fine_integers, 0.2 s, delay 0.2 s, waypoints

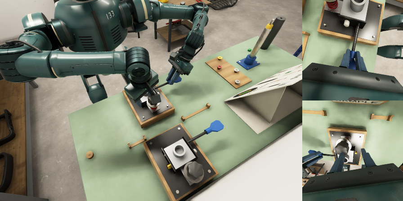R 444 38 144, -16 8 -98, 28 -95 -13, 51. L 357 215 70, -1 -49 -87, -100 1 0, 17. Base. Camera 782 -88 606, -55 25 -80, 47 88 -5
44440,3836,14377,-29947,-4388,2304,5141,35737,21485,7019,19188,-19439,5013,1687,0,0,0

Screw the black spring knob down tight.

44415,7560,12547,-30376,-8213,10,5140,35746,21404,7071,19136,-19364,5140,884,45,-36,5
